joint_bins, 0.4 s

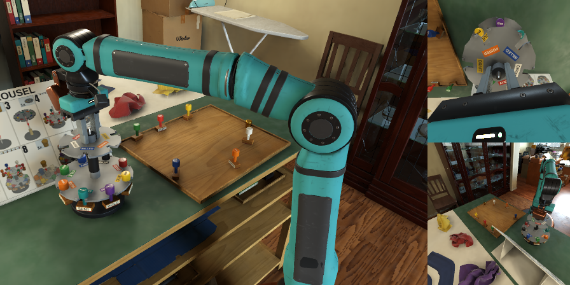R joints -31 2 89 0 89 14, 593 319 1040, 0 0 -100, -29 96 0, 26. Camera -179 600 1523, 62 -58 -53, -65 -76 7

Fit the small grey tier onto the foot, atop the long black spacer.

128 128 128 128 128 128 97
